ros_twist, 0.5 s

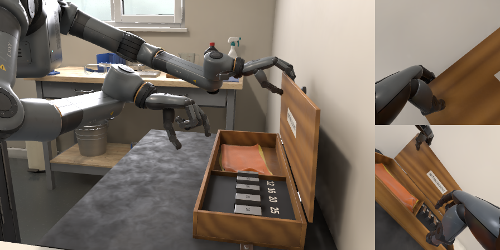R 456 -263 124, 33 -35 -88, 86 -27 44, 40, tips 17 8 124, 27 85 125, 6 43 75, -13 40 66. L 782 -112 219, 68 -29 -67, -62 27 -74, 26, tips 16 -26 124, 25 -68 124, 6 -68 125, -15 -69 121. Base. Camera 268 -986 368, 23 93 -27, 97 -23 1

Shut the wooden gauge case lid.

right_twist: {linear: {x: -0.082, y: 0.035, z: 0.003}, angular: {x: -0.02, y: -0.20, z: 0.15}}
right_gripper: {position: 0.039}
right_thumb: {thumb_x: 0.000, thumb_y: 0.000, thumb_z: 0.000}
right_index: {index_x: 0.000, index_y: 0.000, index_z: 0.000}
right_middle: {middle_x: 0.000, middle_y: 0.000, middle_z: 0.000}
right_ring: {ring_x: 0.000, ring_y: 0.000, ring_z: 0.000}
left_twist: {linear: {x: 0.000, y: 0.000, z: 0.000}, angular: {x: 0.00, y: 0.00, z: 0.00}}
left_gripper: {position: 0.023}
left_thumb: {thumb_x: 0.002, thumb_y: 0.001, thumb_z: 0.001}
left_index: {index_x: 0.000, index_y: -0.001, index_z: 0.002}
left_middle: {middle_x: 0.000, middle_y: 0.000, middle_z: 0.000}
left_ring: {ring_x: 0.000, ring_y: 0.000, ring_z: 0.000}
cmd_vel: {linear: {x: 0.000, y: 0.000}, angular: {z: 0.000}}
